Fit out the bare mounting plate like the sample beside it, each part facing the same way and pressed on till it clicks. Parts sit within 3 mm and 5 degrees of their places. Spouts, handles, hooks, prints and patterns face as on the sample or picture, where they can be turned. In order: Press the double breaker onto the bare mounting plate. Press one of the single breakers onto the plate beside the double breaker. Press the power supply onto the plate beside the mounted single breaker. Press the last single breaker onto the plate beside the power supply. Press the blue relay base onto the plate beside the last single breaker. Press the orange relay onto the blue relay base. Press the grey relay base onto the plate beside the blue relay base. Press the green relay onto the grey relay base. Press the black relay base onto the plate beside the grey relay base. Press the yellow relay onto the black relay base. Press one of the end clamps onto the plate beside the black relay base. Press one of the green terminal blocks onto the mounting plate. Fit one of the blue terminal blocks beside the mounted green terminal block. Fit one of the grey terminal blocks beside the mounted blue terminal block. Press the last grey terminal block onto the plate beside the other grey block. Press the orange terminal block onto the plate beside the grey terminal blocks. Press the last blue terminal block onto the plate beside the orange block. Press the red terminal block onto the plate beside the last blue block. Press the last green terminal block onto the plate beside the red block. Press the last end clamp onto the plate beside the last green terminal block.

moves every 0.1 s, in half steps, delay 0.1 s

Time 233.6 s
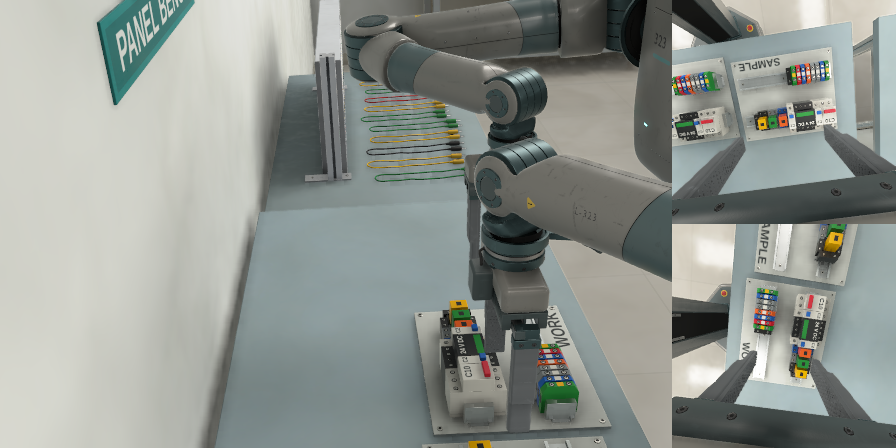C528 R559656505500600500400500500088e515587577 L542649424500600500500500400128e592571356

hold
hold
hold
hold
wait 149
done
